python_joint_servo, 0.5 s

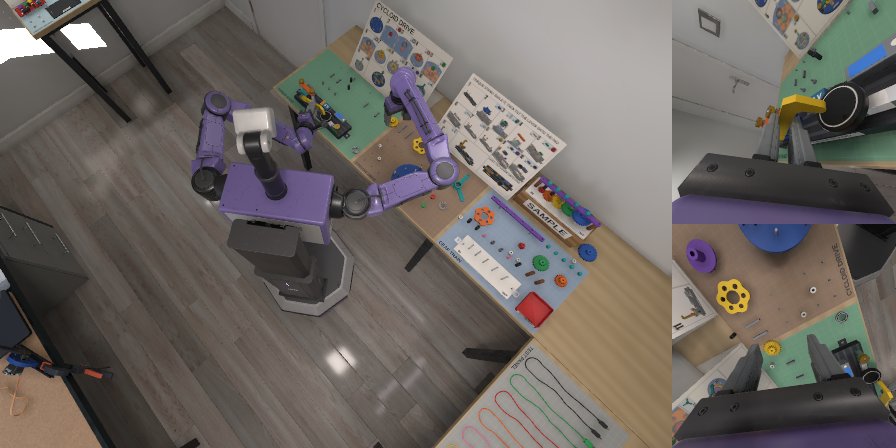R joints 104 68 89 102 -38 -125 46, 488 -342 182, 0 0 -100, -54 84 0, 63. L joints 96 15 58 111 -140 -104 -100, 562 5 89, 97 -3 -23, -23 -29 -93, 17. Torso joints 699. Base. Camera -349 -288 1374, 30 8 -95, 16 -99 -4
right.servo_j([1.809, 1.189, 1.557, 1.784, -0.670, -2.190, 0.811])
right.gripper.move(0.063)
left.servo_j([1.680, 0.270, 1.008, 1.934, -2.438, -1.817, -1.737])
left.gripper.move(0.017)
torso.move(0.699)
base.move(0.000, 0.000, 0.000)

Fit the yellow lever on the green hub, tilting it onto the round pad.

right.servo_j([1.812, 1.187, 1.557, 1.781, -0.666, -2.194, 0.813])
left.servo_j([1.647, 0.214, 0.969, 1.891, -2.449, -1.908, -1.729])
left.gripper.move(0.010)
torso.move(0.698)
